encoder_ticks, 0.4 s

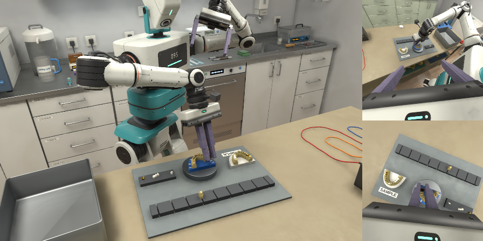R joints 119 53 -120 122 -100 76 93, 463 -261 76, 32 -14 -93, -41 -91 0, 14. L joints 90 44 -29 132 -64 89 49, 280 57 347, 20 -71 -68, -79 -53 31, 128. Torso joints 355. Camera 812 -907 594, -51 72 -46, 83 56 -4
3398,2645,685,3437,909,2911,3109,14,3067,2552,1719,3549,1322,3056,2611,128,355

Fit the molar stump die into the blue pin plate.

3387,2643,681,3440,897,2904,3118,9,3066,2552,1719,3549,1322,3056,2610,128,355
